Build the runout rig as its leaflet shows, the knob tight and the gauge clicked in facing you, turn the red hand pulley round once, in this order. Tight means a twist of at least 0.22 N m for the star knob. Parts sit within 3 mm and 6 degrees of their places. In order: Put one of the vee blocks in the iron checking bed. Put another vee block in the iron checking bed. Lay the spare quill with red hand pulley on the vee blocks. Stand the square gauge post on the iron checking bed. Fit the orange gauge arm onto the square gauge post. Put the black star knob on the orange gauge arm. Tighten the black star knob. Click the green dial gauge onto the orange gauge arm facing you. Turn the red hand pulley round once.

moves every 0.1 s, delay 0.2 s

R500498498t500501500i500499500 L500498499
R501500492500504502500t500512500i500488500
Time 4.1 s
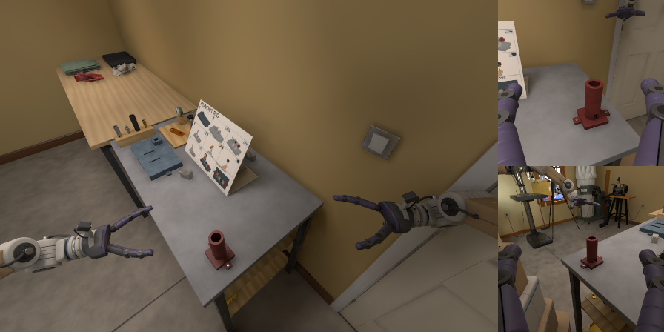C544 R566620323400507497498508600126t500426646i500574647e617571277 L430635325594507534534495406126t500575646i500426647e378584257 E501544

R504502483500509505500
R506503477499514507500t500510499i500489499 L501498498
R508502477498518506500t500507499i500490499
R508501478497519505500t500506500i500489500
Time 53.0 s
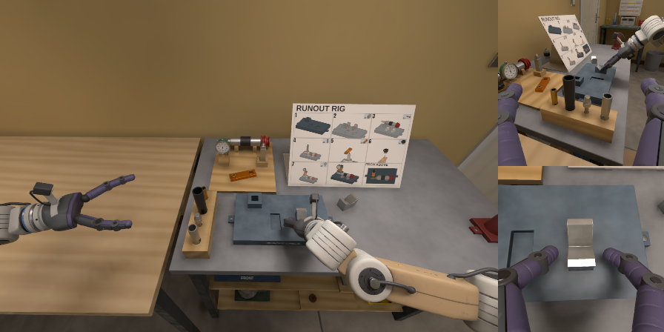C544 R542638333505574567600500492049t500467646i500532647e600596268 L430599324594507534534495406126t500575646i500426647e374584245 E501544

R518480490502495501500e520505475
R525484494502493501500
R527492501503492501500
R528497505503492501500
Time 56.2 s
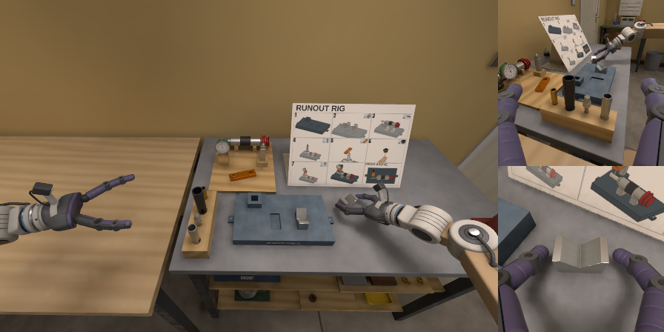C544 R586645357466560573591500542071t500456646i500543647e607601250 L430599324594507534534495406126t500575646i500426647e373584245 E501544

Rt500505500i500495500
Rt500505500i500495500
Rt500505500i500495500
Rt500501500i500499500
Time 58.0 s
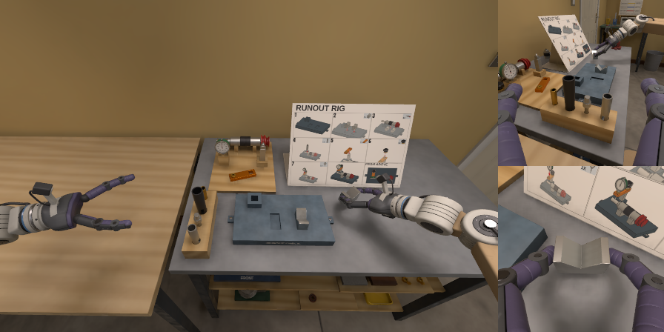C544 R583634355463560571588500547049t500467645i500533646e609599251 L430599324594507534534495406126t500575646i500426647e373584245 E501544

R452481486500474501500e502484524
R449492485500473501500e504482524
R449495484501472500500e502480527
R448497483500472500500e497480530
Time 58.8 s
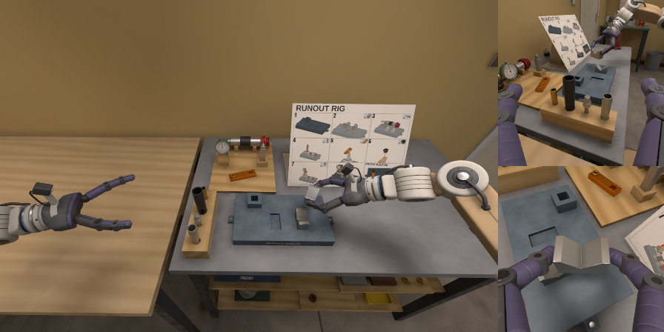C544 R548622345429560537546499589049t500467645i500533646e610587270 L430599324594507534534495406126t500575646i500426647e373584245 E501544

R461522488500479500500
R475526492501486500500
R488523495501493500500
R497514497
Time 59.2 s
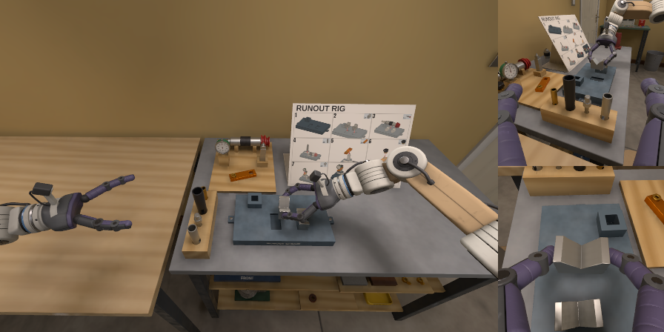C544 R528627339421560509511500599049t500467645i500533646e600579284 L430599324594507534534495406126t500575646i500426647e373584245 E501544

hold
hold
hold
R502503499
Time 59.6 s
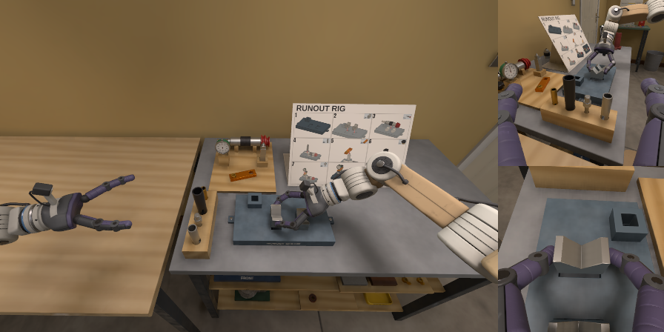C544 R523635337420560502502499600049t500467645i500533646e595579286 L430599324594507534534495406126t500575646i500426647e373584244 E501544

R502508499
R502510498
R502508498
R501505498
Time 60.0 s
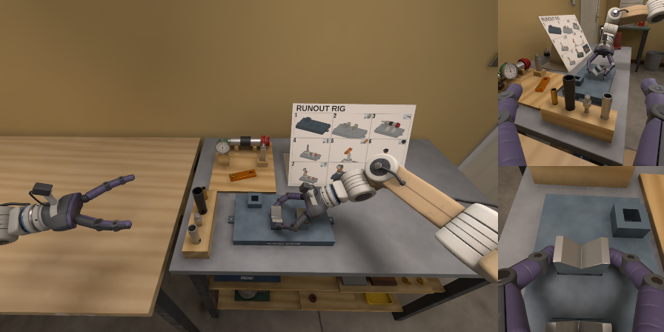C544 R523638337420560502502500600049t500467645i500533646e594579287 L430599324594507534534495406126t500575646i500426647e373584245 E501544

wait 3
R501499498t500516496i500476494
Rt500501500i500499500
Rt500498500i500502500
Rt500496500i500504500
Rt500490500i500509500
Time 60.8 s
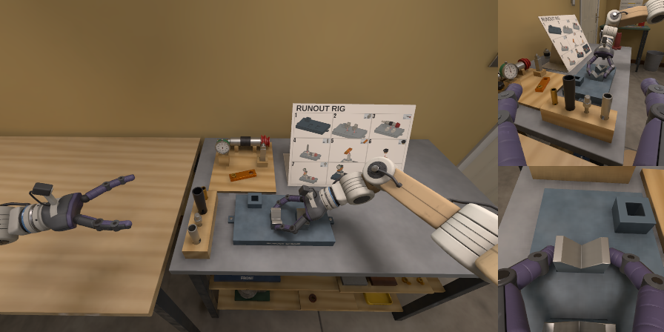C544 R523640338420560502502499600051t500467646i500534646e592579287 L430599324594507534534495406126t500575646i500426647e373584245 E501544

Rt500489500i500510500
Rt500493500i500506500
Rt500498500
hold
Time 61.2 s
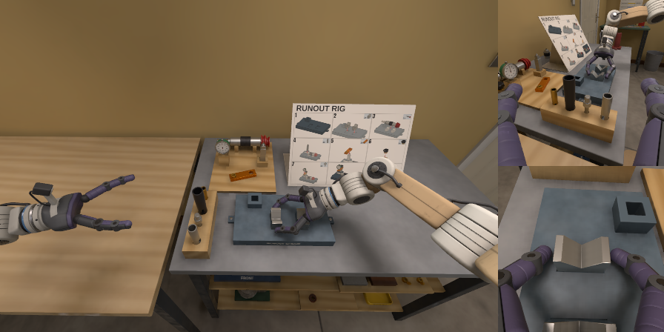C544 R523640338420560502502499600068t500457646i500542647e592579287 L430599324594507534534495406126t500575646i500426647e373584245 E501544

Ri500499500
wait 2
R509490498
R517481498499500500500
R521472498
R519464498e522486498
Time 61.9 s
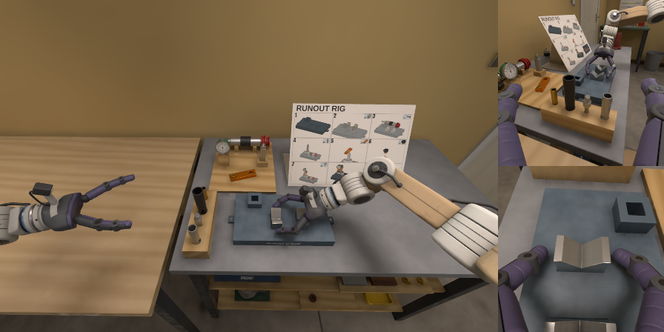C544 R524639337420560502502499600072t500455646i500544646e594579287 L430599324594507534534495406126t500575646i500426647e374584245 E501544

R512456498e523480500
R505450499e520474502
R500455498e514476503
R500468498e508482503
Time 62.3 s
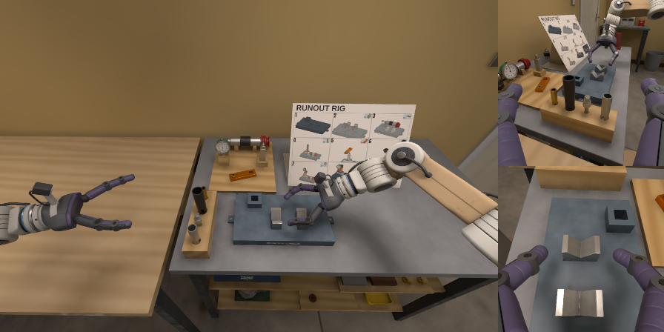C544 R531626337420560502502500600072t500455646i500544646e603574285 L430599324594507534534495406126t500575646i500426647e373584245 E501544

R500482498
hold
hold
hold
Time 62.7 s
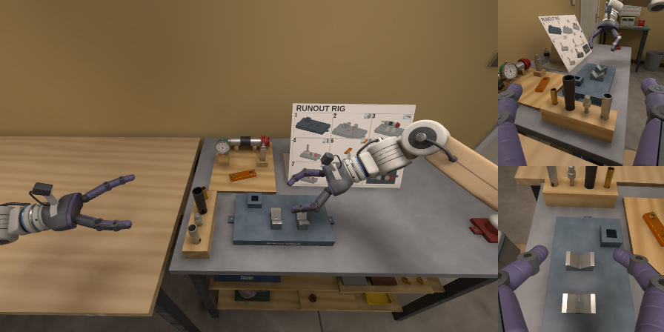C544 R531612337420560502502500600072t500455646i500544646e608567286 L430599324594507534534495406126t500575646i500426647e373584245 E501544

hold
hold
R501499498
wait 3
B500501496
B500502486
B500503471
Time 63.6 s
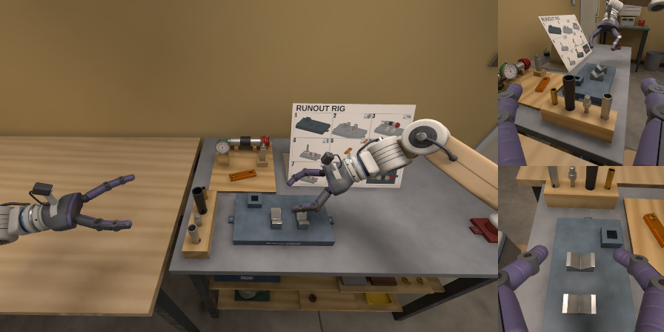C544 R531612337420560501502500600072t500455646i500544646e608567286 L430599324594507534534495406126t500575646i500426647e373584245 E501544

B500504456
B500505443
B500506433
B500506427
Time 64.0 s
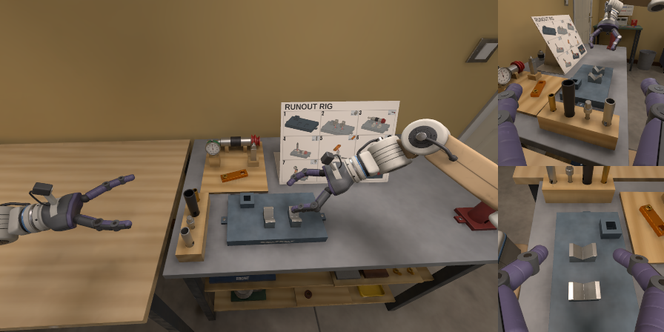C544 R531612337420560501502500600072t500455646i500544646e608567286 L430599324594507534534495406126t500575646i500426647e373584245 E501544

B501507424
B501507424
B500507430
B500506438
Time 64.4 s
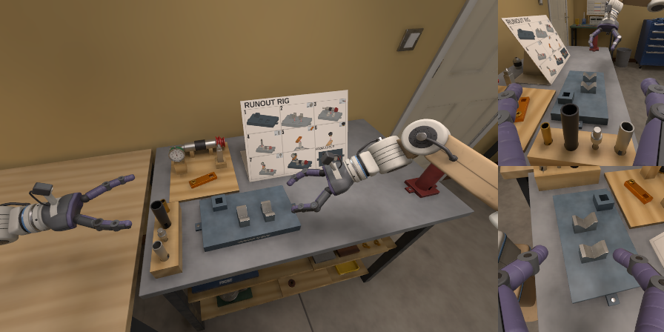C544 R531612337420560501502500600072t500455646i500544646e609567283 L430599324594507534534495406126t500575646i500426647e374584248 E501544

B500504449
B500503464
B500502478
B500501489
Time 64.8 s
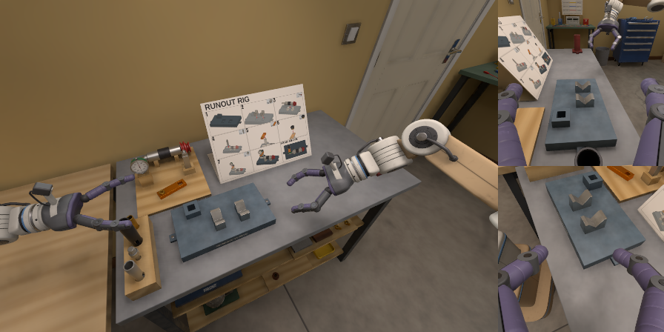C544 R531612337420560501502500600072t500455646i500544646e608567286 L430599324594507534534495406126t500575646i500426647e373584245 E501544

B499501485
B499502472
B498503457
B498505444
